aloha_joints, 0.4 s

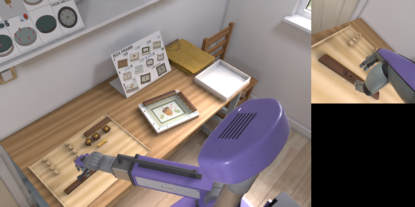R joints -34 77 61 -20 -45 33, 589 331 70, -1 -1 -100, 98 19 -2, 37, tips 15 22 122, 23 74 124, 6 74 123, -8 31 78, -18 32 71. Torso joints 697. Base. Camera -173 553 1390, 52 -44 -73, -60 -80 6
[-0.597, 1.340, 0.061, -0.345, -0.782, 0.578, 0.40, 0.015, 0.022, 0.122, 0.023, 0.074, 0.124, 0.006, 0.074, 0.123, -0.008, 0.031, 0.078, -0.018, 0.032, 0.071, 0.697, 0.000, 0.000, 0.000]

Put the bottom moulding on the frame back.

[-0.595, 1.317, 0.064, -0.345, -0.760, 0.583, 0.40, 0.015, 0.021, 0.122, 0.023, 0.074, 0.124, 0.006, 0.074, 0.123, -0.009, 0.031, 0.078, -0.018, 0.032, 0.071, 0.697, 0.000, 0.000, 0.000]
